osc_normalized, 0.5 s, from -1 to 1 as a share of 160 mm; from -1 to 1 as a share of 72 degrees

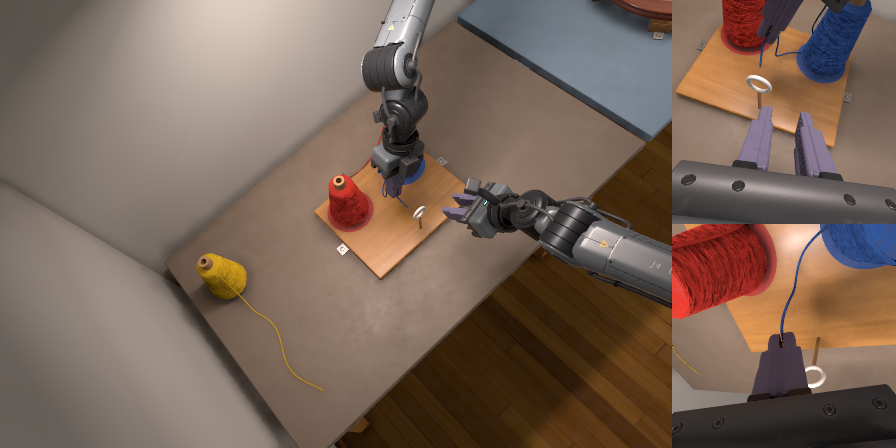R 499 -309 131, 30 12 -95, -95 2 -30, 2. L 432 -191 142, 21 -71 -68, -96 -28 0, 26. Base. Camera 734 125 1056, -9 -43 -90, -81 56 -19

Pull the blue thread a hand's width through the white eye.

[-0.072, 0.028, -0.041, -0.012, -0.025, 0.063, 1.00, 0.000, 0.000, 0.000, 0.000, 0.000, 0.000, 0.45, 0.000, 0.000, 0.000]
